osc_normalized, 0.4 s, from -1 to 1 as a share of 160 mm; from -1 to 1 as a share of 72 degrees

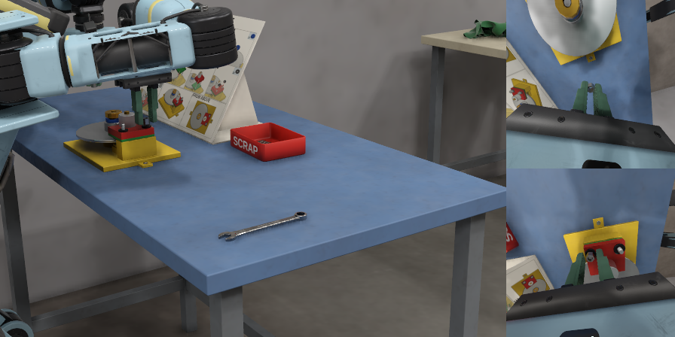R 394 -59 93, 0 1 -100, -100 -5 0, 22. L 378 182 134, 0 0 -100, -83 55 0, 12. Base. Camera -326 -1636 533, 50 81 -31, 84 -54 -2

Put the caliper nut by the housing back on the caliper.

[0.000, -0.001, 0.003, -0.002, -0.004, 0.690, 0.60, 0.000, 0.000, 0.000, 0.000, 0.000, 0.000, 1.00, 0.000, 0.000, 0.000]
